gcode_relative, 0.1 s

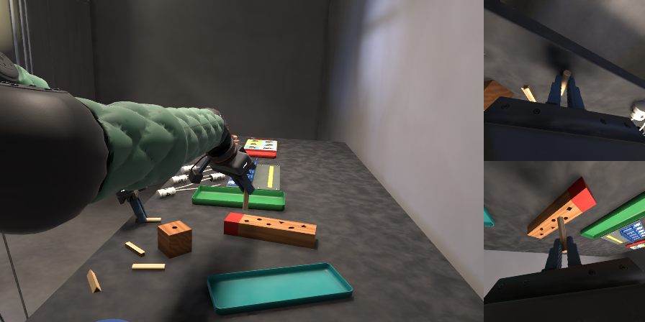R 783 29 146, 49 40 -78, -63 78 0, 11. L 506 142 18, 36 1 -93, -3 100 0, 12. Camera 675 -818 437, 10 96 -25, 99 -10 4

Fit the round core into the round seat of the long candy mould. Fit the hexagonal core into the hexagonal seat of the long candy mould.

T1 G91 G1 X16.5 Y4.2 Z-6.4 A0.3 B-0.5 C3.4 S0.2
T2 G91 G1 X0.0 Y0.1 Z0.0 A0.0 B0.0 C0.0 S0.3
